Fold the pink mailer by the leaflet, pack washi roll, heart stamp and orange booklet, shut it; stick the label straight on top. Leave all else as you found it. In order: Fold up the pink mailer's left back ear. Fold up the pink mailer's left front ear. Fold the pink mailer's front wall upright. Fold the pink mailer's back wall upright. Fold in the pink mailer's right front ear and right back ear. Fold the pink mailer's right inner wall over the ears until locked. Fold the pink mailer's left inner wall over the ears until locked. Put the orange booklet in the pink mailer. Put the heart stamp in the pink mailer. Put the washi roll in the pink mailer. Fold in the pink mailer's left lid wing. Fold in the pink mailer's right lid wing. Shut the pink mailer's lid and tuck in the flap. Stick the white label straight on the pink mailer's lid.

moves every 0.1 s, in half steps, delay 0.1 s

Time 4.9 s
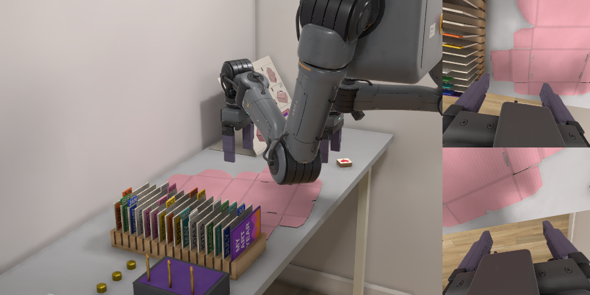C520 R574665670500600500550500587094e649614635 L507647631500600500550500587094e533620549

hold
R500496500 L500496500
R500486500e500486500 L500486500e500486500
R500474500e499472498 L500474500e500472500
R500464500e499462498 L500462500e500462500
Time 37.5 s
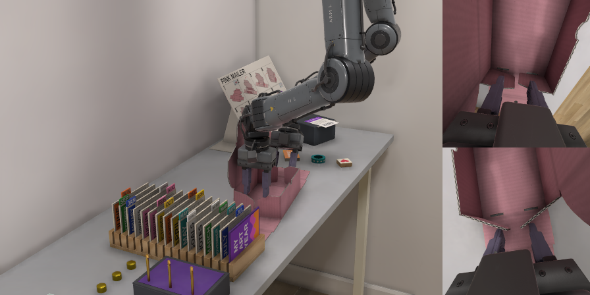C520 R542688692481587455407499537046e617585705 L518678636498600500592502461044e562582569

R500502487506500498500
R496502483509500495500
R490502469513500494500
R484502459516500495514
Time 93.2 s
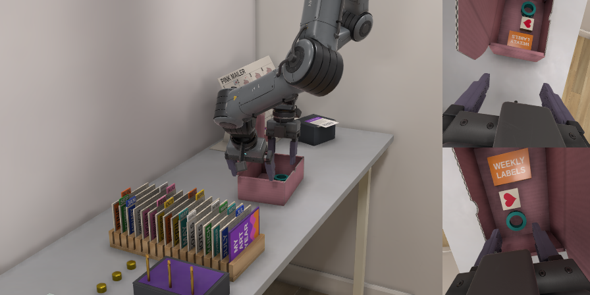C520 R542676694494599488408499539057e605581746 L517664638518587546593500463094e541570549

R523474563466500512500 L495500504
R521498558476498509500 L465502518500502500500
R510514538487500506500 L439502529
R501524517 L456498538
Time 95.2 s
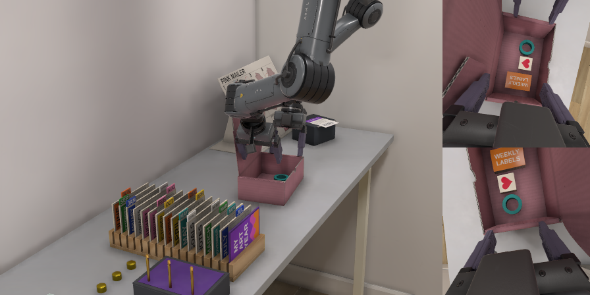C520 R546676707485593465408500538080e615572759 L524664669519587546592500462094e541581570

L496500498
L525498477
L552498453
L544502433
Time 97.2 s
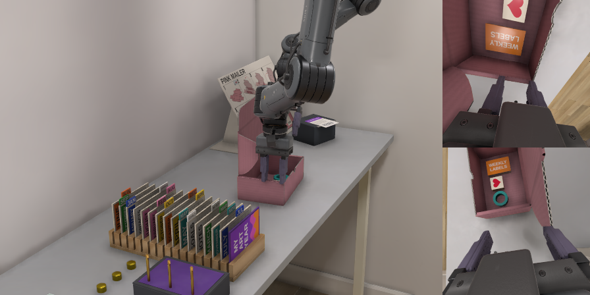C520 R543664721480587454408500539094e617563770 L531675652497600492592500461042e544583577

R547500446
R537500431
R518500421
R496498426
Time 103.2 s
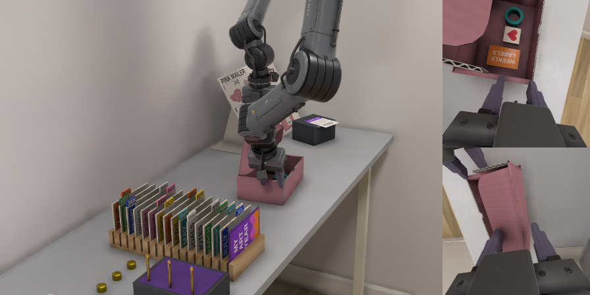C520 R526649687500600500408500539054e536545753 L531677652519587545592500460042e543578561

R537542485 L492522499
R531548488
R524550491504500507500
R519550495507500515500
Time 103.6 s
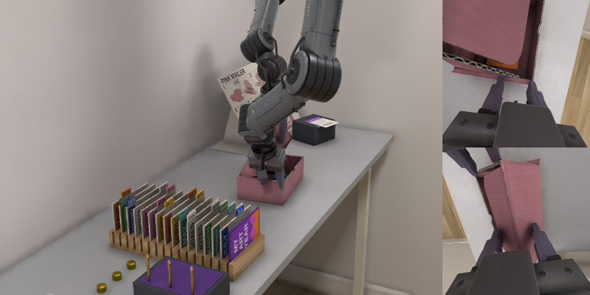C520 R535659683498600501408498539054e540554749 L531677652519587545592500460042e543577561

R516544497511500522500
R512538498512500527500
R507526502508500519500
hold
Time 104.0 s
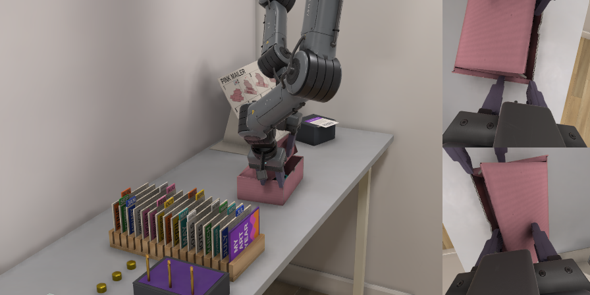C520 R538666681481598507410480538055e543560745 L531677652519587545592500460042e543578561

hold
R507514502504500505500
R516522497504500507505e504514479
R520524496498500494500e501506489
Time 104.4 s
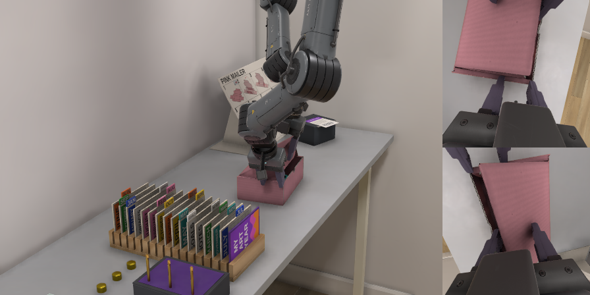C520 R539668681478597509411476538055e544560744 L531677652519587545592500460042e543577561

R522520495491500476500e503500500
R522522495488500466500e504500505
R522524495486500467500e503502503
R516524497491500479500
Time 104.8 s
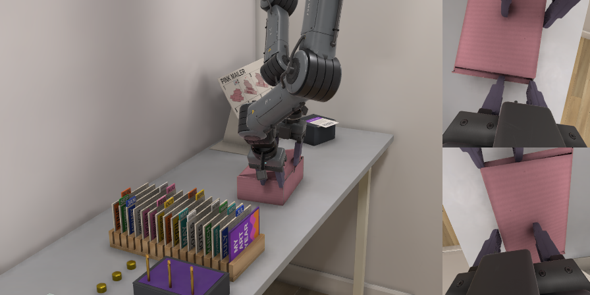C520 R543672679494600503408493539060e544561743 L531677652519587545592500460042e543577561

R513524497
R509516498
hold
hold
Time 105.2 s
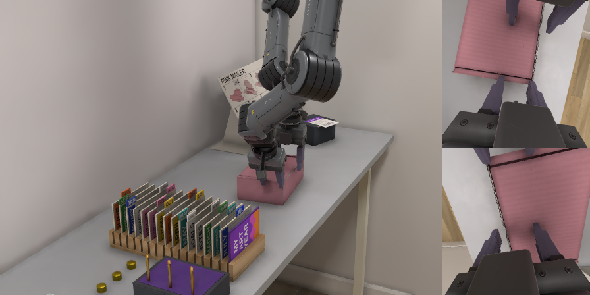C520 R545676679500600500408500539060e545562742 L531677652519587545592500460042e543577561

R498474501 L493494501491498502500
R498450501 L493470501488498504500
R496462501e522506524 L498468504
Re556534521
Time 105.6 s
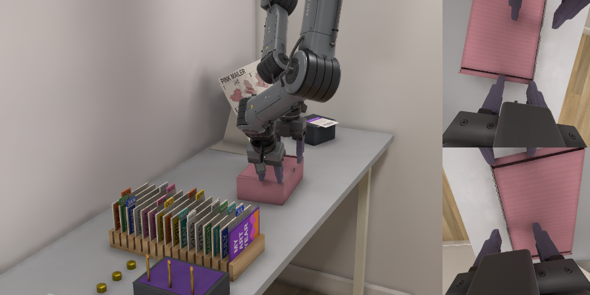C520 R544669679499600500408500539059e546562746 L530672652517590541592500461042e543577559

Re571544517
Re574542512
R500502500e575538506
Re572536500 L500500500
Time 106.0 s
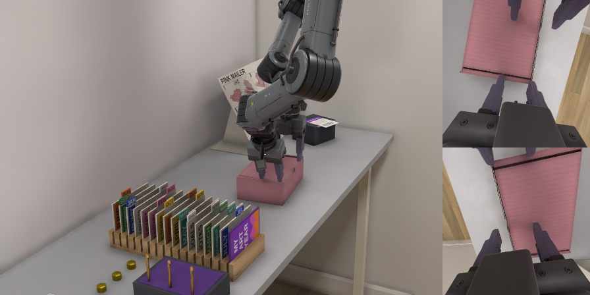C520 R545669679500600500408500539059e562571748 L530672652517590540592500461042e543577559

Re571534496
Re571532492
Re571528489
Re570524484
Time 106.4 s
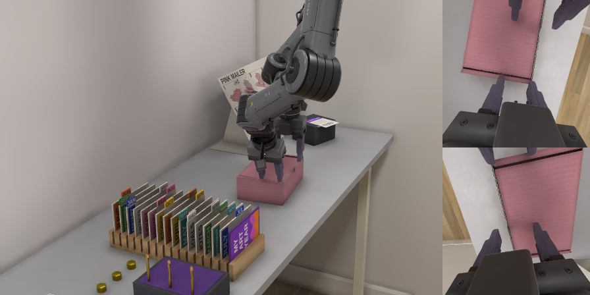C520 R545669679500600500408500539059e574577748 L530672652517590541592500461042e543577559

Re567520481
Re565518478
Re561514476
Re556512477
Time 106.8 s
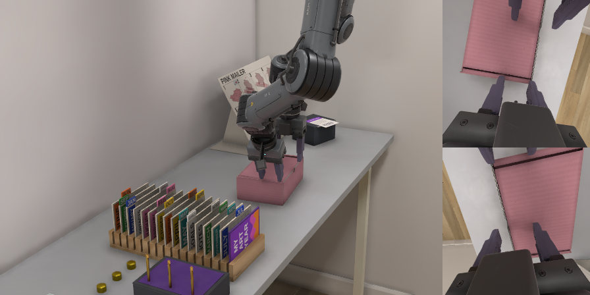C520 R545669679500600500408500539059e589582743 L530672652517590540592500461042e543577559

Re552508478
Re548506476
Re545504476
Re541504477
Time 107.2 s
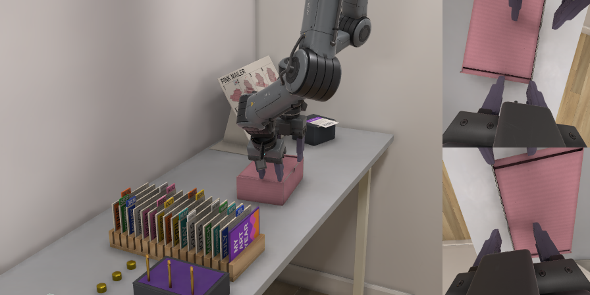C520 R545669679500600500408500539059e604584736 L530672652517590540592500461042e543577559

Re536502478
Re532502479
Re528500477
Re527500476
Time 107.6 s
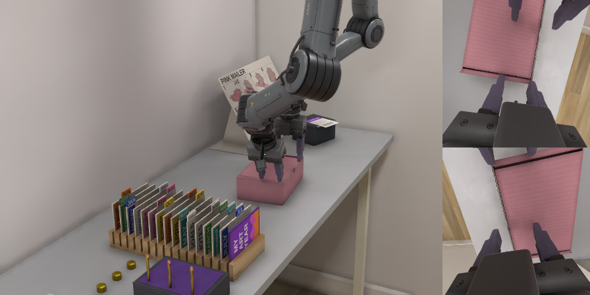C520 R545669679500600500408500539059e610584732 L530672652517590541592500461042e543577559

R498500501e524500475
R505498506503502503470e522498489 L498500501497500503460
R528492537508506509500 L486496511487500506460
R550488568513510515500 L476492522478498511460
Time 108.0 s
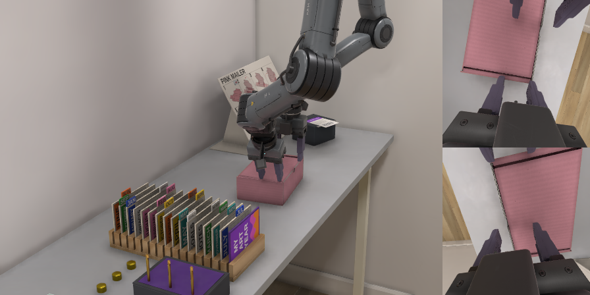C520 R546669680498600501408498540059e616584727 L530672652516591538592500461042e543577559

R558486584515512519500 L471488531475498513500
R559484578514512520500 L471488524473500514470
R558488577514512520500 L469488522473500514500
R559492581515512519500e479460576 L471488524475500513500
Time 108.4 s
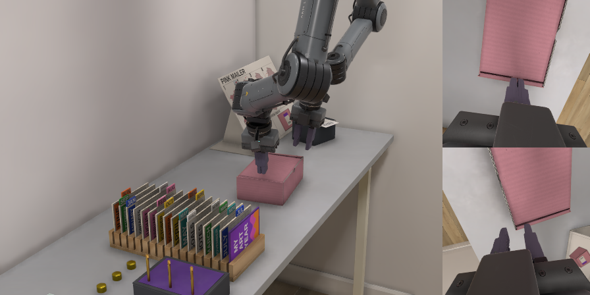C520 R561665699483598514415478548029e616573757 L523669658505598517592502462000e539581572

R558500584515512519500e491470549 L472488523473500512500
R555508584515514519500 L474488519476500512500
R551512588515514519500 L485492513485500507500
R551512585515512519500 L494498502494500502500
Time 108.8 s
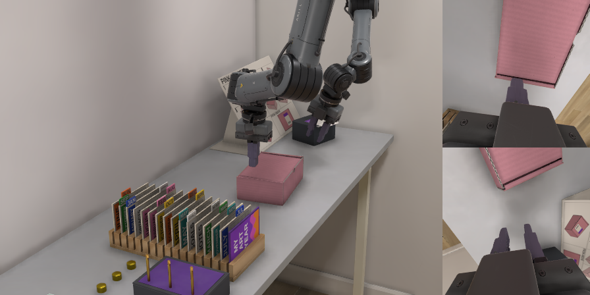C520 R573666719471592527424461552029e617567766 L517666663498600501592503461000e537584584

R553512584515512519500
R551512585515512519500
R551510585515512519500 L500500500
R554510585515512519500
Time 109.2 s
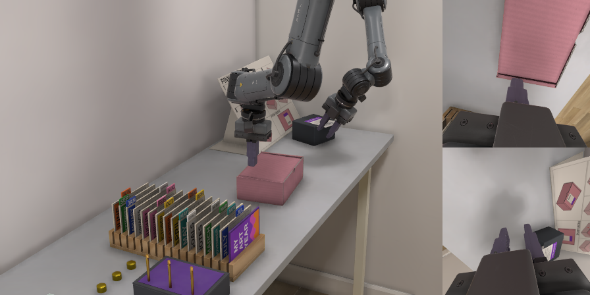C520 R584668738461583540436445553029e624563767 L517666663498600501592503461000e537584584

R554510585514514520500
R551510585514514520500
R551510585516512520500e538498477
R548512585515512519500e544500469
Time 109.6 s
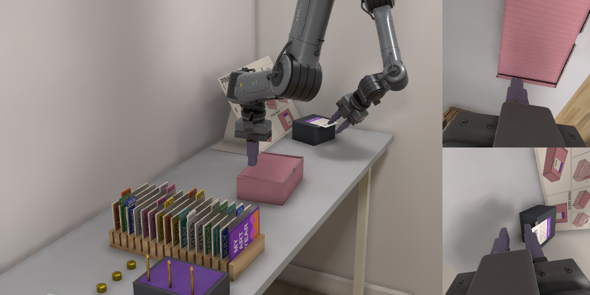C520 R595671757454571552451430552029e631562764 L517666663498600501592503461000e537584584

R530524581511510514500e525506474
R505530573508508509500
R496518542504504505500
R499506511
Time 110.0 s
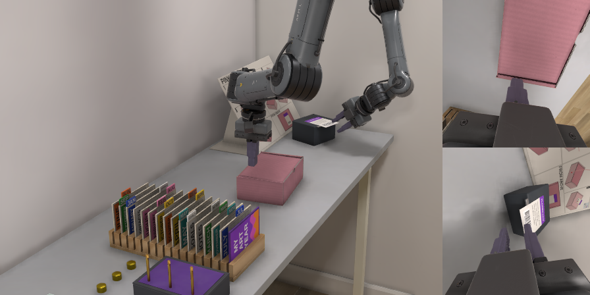C520 R599675772451564559460423550029e634564760 L517666663497600501592503461000e537584584

hold
hold
hold
R498500501
R489498514500498500500
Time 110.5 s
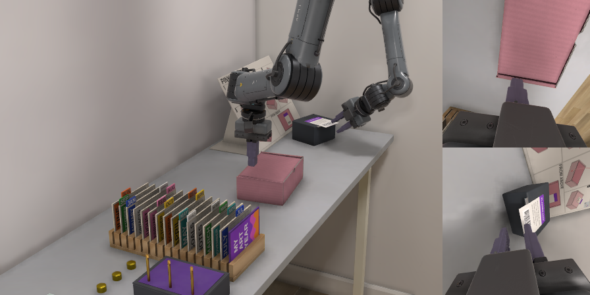C520 R599676772451564559459423550029e634564760 L517666663498600501592503461000e537584584

R477498529500494500477
R477498529
R482498520
R489494509
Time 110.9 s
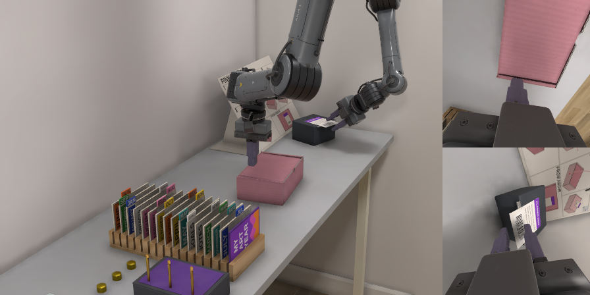C520 R595675777450564558458423549024e632562763 L517666663498600501592503461000e537584584

R494492505
R495490507
R495492507
R495494507500500500495
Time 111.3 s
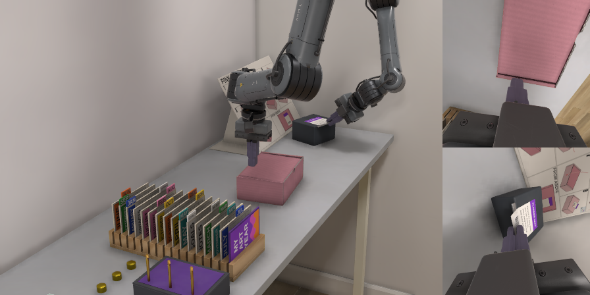C520 R594673777450565558458424549003e632561765 L517666662498600501592503461000e537584584

R497496505
hold
hold
hold
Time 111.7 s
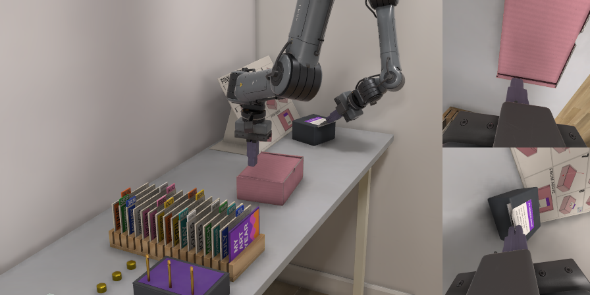C520 R593672778450564558459423548000e632560766 L517666663498600501592503461000e537584584

R498484504
R495458507
R495424507
R493408495
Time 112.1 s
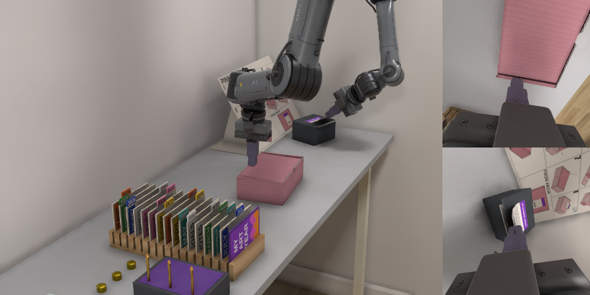C520 R593665779450564558458424549000e633556770 L517666663498600501592503461000e537584584

R478424464500494500500
R459454430501490502500e524498488
R447480409501488502500e536524458
R444494403500486500500e537534444
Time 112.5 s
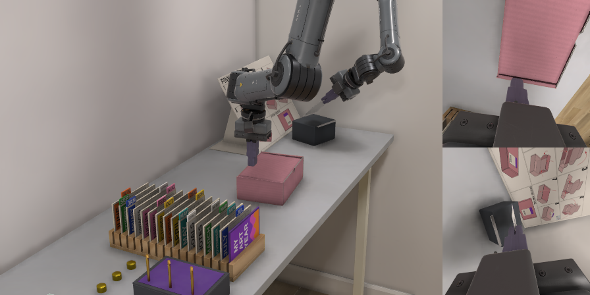C520 R585651766447565555455424546000e638550772 L517666663498600501592503461000e537584584

R441500406500486500500e535540435
R443500405501486502500e533542427
R443500402501486502500e528542423
R444500403500486500500e510542430
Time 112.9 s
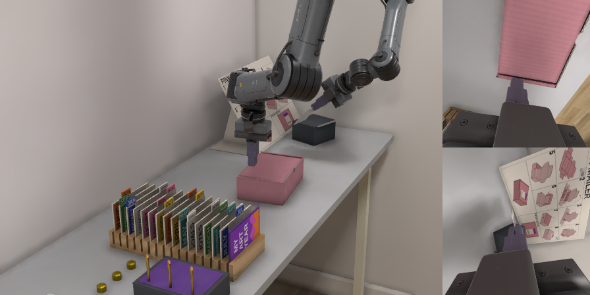C520 R572651745441564549450423541000e645559756 L517666663498600501592503461000e537584584

R443500405500488500500
R441500406498488501500
R444500403498486501500
R444500403500486500500e490536431
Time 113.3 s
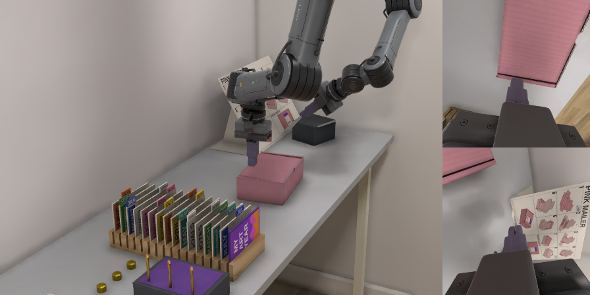C520 R559651723437564543447423536000e642569743 L517666663498600501592503461000e537584584

R443500402500486500500e488534425
R444500403500486500500
R444500406500486500500
R443502405498486501500
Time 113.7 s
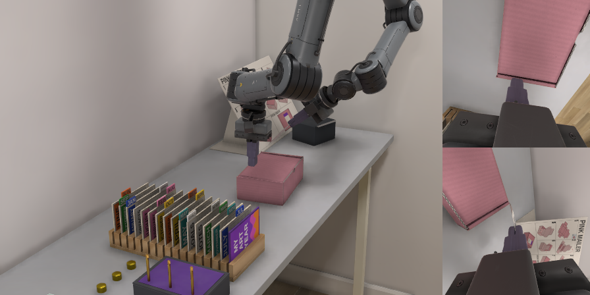C520 R548651704433564537443423531000e640575730 L517666663498600501592503461000e537584584

R447508406498486501500
R451512418500488500500
R471508452
R492502484
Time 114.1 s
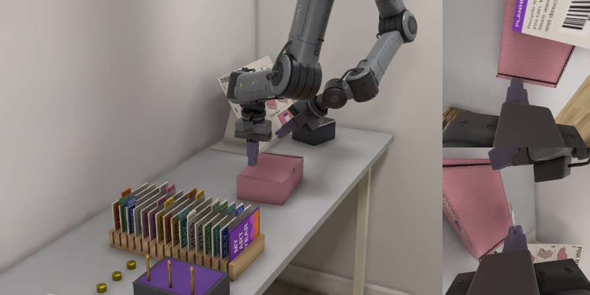C520 R537653685430564531441423526000e631580717 L517666662497600501592503461000e537584584

R503500500
hold
R500504500
R500524503
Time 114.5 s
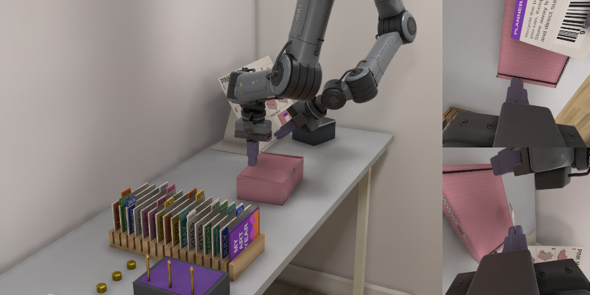C520 R537653685430564531441423526000e630581715 L517666663498600501592503461000e537584584

R503544503500498500500 L502500506
R509544498 L513504538
R516536495 L525506572
R521536494 L532506590
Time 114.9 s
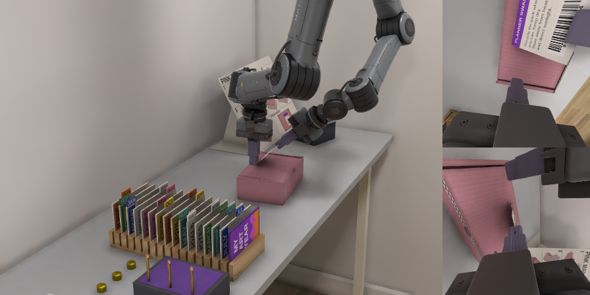C520 R538661684429564530441423525000e629581714 L519667668498600501592503461000e537584587

R522542492 L531510586
R516542492 L530522578
R512538496 L524534568
R506524498 L513530538
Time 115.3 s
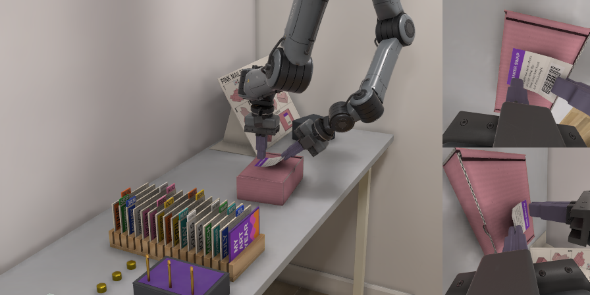C520 R543671683429564530441423525000e627582709 L526672688498600501592502461000e535584608

L504520512
L502516499
R500500500 L500514500
L500508500
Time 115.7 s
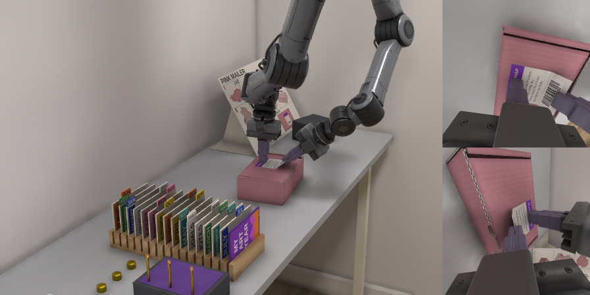C520 R543672683429564530441423525000e627582709 L527675690498600501592503461000e535583610

hold
hold
R500498500500500500512
R502496499
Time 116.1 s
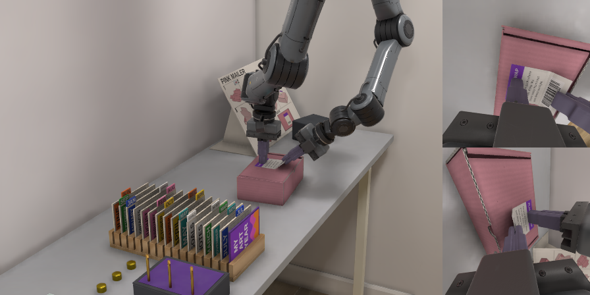C520 R543672683429564530441423525000e627582709 L527676690498600501592503461000e534583610

R502494499
R507490496e502500506
R531478488 L500508500
R558464476500500500540 L500506500
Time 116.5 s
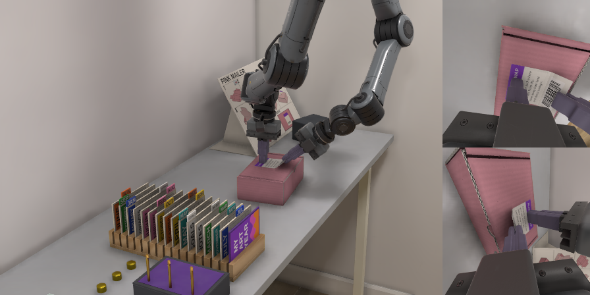C520 R543671683429564530441423525000e627582709 L527675690498600501592502461000e535583610

R585450459499500498540 L496498498
R599440450499498498540 L495492494
R569458480501500502539 L533486486
R550476498 L549498478
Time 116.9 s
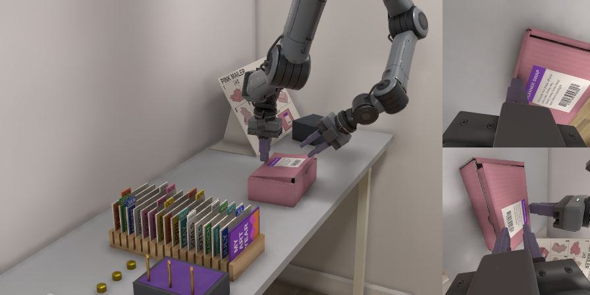C520 R559661676429564529441424526033e637578710 L529673689498600501592502461000e535584609

R547486500 L539518481
R547488500e537476498 L515524493
R544486503e537476495 L500502500
R542488501 L507482496
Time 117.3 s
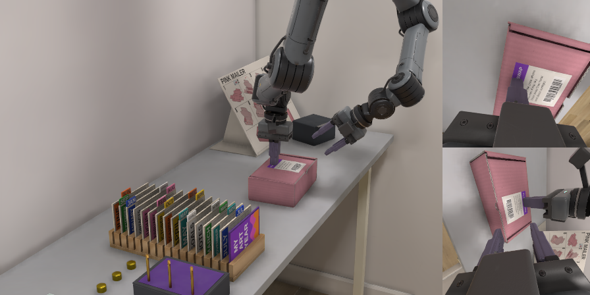C520 R569657676429564530441423525050e644573710 L535675686497600501592503461000e537584606

R527492501 L531484488
L549498478
L537516482
L512526496
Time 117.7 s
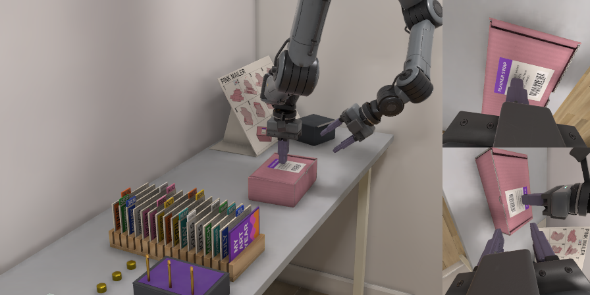C520 R574656676429564530441423525050e648571711 L543675683498600501592503461000e540585601

L498518501
hold
hold
L502478499
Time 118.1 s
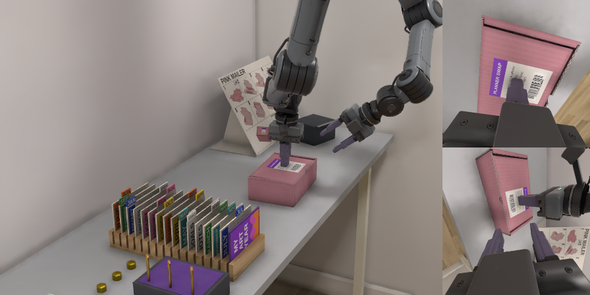C520 R574656676429564530441423525050e648571710 L543676683497600501592503461000e539585602

L502446496500500500540
L489432480500500500540
L478438461500500500540
L470452442498500501540
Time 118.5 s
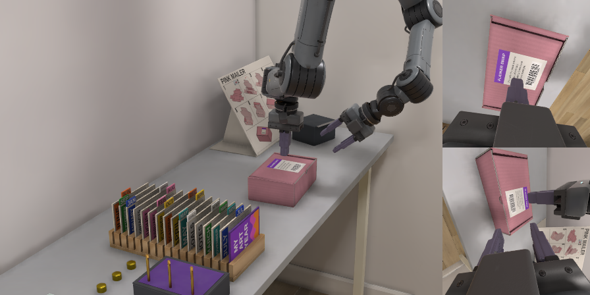C520 R574656677429564530441423525050e648571711 L542665680498600502592503461000e542586597

L470464432498500501540
L472474425500500500540
L472482422500502500538
L471484423
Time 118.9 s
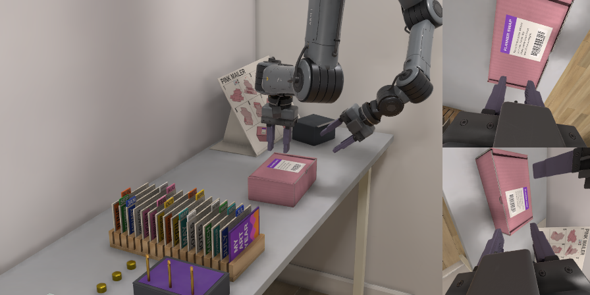C520 R574656676429564530441423525050e648571711 L536657665497600502592503461043e549586583

L473484429
L485490456
hold
L498500501
